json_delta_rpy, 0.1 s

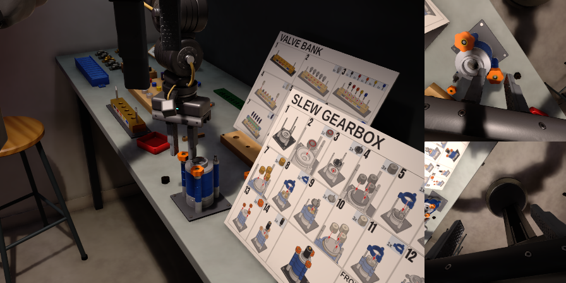R 367 -19 444, 0 0 -100, -25 -97 0, 110. L 392 389 118, 0 0 -100, -87 49 0, 31. Camera 385 -447 567, 7 89 -46, 100 -9 -1

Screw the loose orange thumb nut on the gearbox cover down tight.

{"left": {"position": {"x": -0.1, "y": 0.3, "z": 0.3}, "rotation": {"roll": 0.0, "pitch": 0.0, "yaw": 12.0}}}
